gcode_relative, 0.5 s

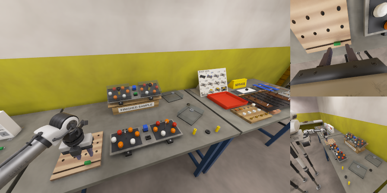R 575 180 90, 0 0 -100, -1 -100 0, 42. Base. Camera 256 -26 580, 81 -25 -53, -29 -96 0

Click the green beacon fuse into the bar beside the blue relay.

G91 G1 X-1.5 Y5.0 Z-17.1 A0.0 B0.0 C-1.0 S42.5
